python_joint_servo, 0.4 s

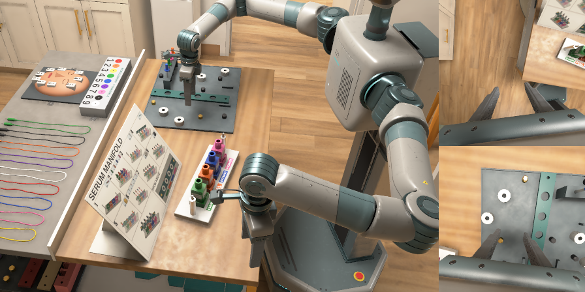R joints 79 56 -86 105 -97 86 -109, 581 -344 82, 1 1 -100, -37 -93 -1, 64. L joints 104 70 -89 95 -84 103 -154, 554 519 277, 0 0 -100, 0 -100 0, 71. Torso joints 758. Base. Camera 754 1086 1181, -15 -71 -69, -98 19 2
right.servo_j([1.378, 0.984, -1.497, 1.839, -1.699, 1.505, -1.908])
right.gripper.move(0.064)
left.servo_j([1.811, 1.225, -1.551, 1.661, -1.465, 1.804, -2.692])
left.gripper.move(0.071)
torso.move(0.758)
base.move(0.000, 0.000, 0.000)

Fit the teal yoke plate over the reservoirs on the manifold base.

right.servo_j([1.314, 1.128, -1.500, 1.773, -1.724, 1.422, -2.167])
left.servo_j([1.810, 1.224, -1.551, 1.660, -1.466, 1.804, -2.693])
